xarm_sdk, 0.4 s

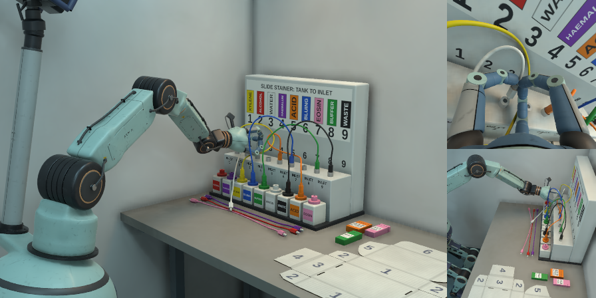R 795 210 219, 99 -10 -12, -10 -99 0, 2, tips 0 -14 133, 2 2 132, -8 7 131. Base. Camera -595 -1218 610, 63 75 -21, 76 -65 0
arm.set_servo_cartesian([794.9, 210.4, 219.0, 179.4, -83.2, -5.4])
arm.set_gripper_position(10)
arm.move_thumb(0.0, -14.0, 132.6)
arm.move_index(1.8, 1.5, 132.4)
arm.move_middle(-7.6, 6.6, 131.3)
base.move(0.0, 0.0, 0.0)

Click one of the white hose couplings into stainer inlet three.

arm.set_servo_cartesian([794.1, 208.5, 210.7, 210.5, -83.0, -36.8])
arm.move_thumb(0.0, 1.0, 122.6)
arm.move_index(-17.2, -9.5, 114.3)
arm.move_middle(6.5, -3.4, 117.2)
